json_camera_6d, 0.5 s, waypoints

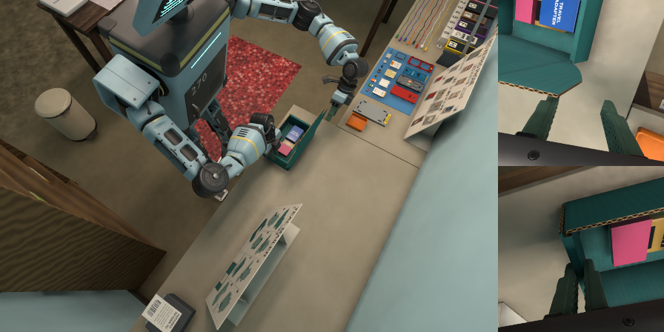R 109 -43 1174, 30 56 78, 59 -75 31, 9. L 347 -215 1166, -22 68 70, 54 -51 67, 50. Base. Camera 1120, -3 -40 -92
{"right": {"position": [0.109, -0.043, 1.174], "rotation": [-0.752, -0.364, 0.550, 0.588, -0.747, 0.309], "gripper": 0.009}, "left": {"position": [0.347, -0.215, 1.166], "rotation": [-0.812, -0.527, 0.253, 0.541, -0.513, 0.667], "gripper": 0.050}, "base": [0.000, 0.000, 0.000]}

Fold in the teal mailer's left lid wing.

{"right": {"position": [0.109, -0.042, 1.174], "rotation": [-0.752, -0.364, 0.549, 0.588, -0.747, 0.310], "gripper": 0.000}, "left": {"position": [0.316, -0.242, 1.181], "rotation": [-0.837, -0.398, 0.376, 0.542, -0.511, 0.667], "gripper": 0.050}, "base": [0.000, 0.000, 0.000]}
